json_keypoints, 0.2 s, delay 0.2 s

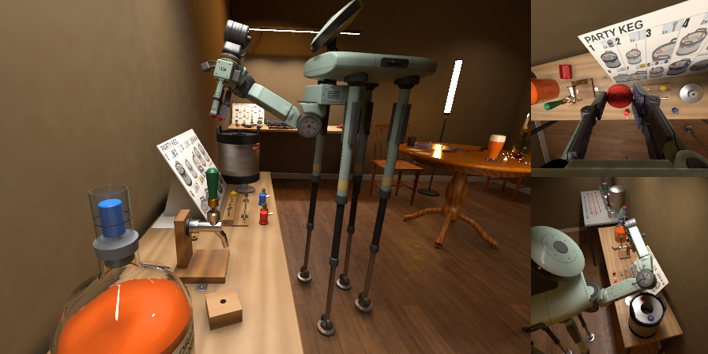R 651 276 358, 27 18 -95, -30 -92 -26, 41. Base. Camera 670 1132 403, -20 -93 -29, -98 20 3
{"arm": {"points": [618.5, 254.8, 471.9, 660.2, 304.1, 366.2, 641.8, 248.0, 350.4]}, "base": [0.0, 0.0, 0.000]}

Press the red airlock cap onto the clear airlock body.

{"arm": {"points": [618.6, 254.6, 471.9, 659.1, 300.2, 365.2, 643.1, 251.5, 351.5]}, "base": [14.0, 79.3, -0.001]}
